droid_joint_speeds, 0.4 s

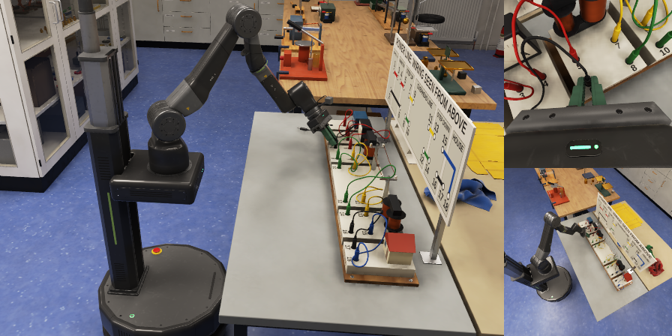R joints -25 48 95 -79 31 118, 668 142 66, 61 -28 -74, -41 -91 0, 10. Torso joints 425. Base. Camera 453 -1514 854, -5 87 -49, 100 7 2

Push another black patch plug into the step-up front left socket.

[-0.02, -0.04, 0.00, 0.07, 0.03, -0.08, 0.72, 0.000, 0.000, 0.000, 0.000]
